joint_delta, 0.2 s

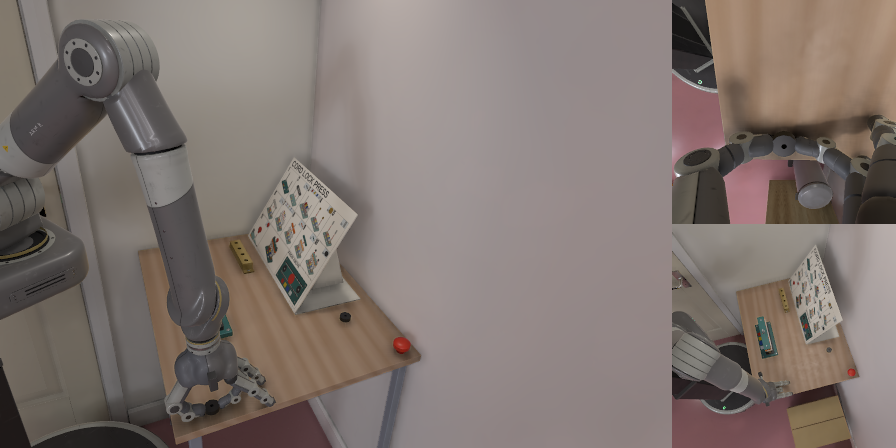R joints 71 42 -2 127 13 12 -62, 183 -397 784, 3 -3 -100, 86 -50 4, 23, tips 0 -24 157, 30 112 167, 0 22 159, -30 112 167. Torso joints 788. Base. Camera -228 -884 1543, 77 45 -46, 54 -84 9

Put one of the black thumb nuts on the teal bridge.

R488500489497496512503485t500507497i500492505m500488495r500492505 B500500500
